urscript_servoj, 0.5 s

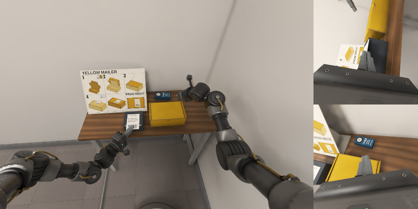R joints 38 5 -8 73 -44 -55 28, 742 -137 176, 66 34 -67, 46 -89 0, 0. L joints 40 33 -113 82 62 -7 -33, 555 150 76, 85 -52 -3, -2 2 -100, 0. Torso joints 861. Base. Head 0 47. Camera 130 0 737, 68 0 -73, 0 -100 0
servoj([0.6669, 0.0801, -0.1333, 1.2814, -0.7618, -0.9638, 0.4883]) # right
rq_move(255) # right
servoj([0.6994, 0.5788, -1.9700, 1.4227, 1.0805, -0.1248, -0.5734]) # left
rq_move(254) # left
set_torso([0.861])
set_base([0.000, 0.000, 0.0000])
set_head([0.0003, 0.8194])

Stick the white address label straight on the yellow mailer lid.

servoj([0.6927, 0.5973, -1.9776, 1.4843, 1.0976, -0.1381, -0.6232]) # left
rq_move(255) # left
set_base([0.000, 0.000, 0.0004])
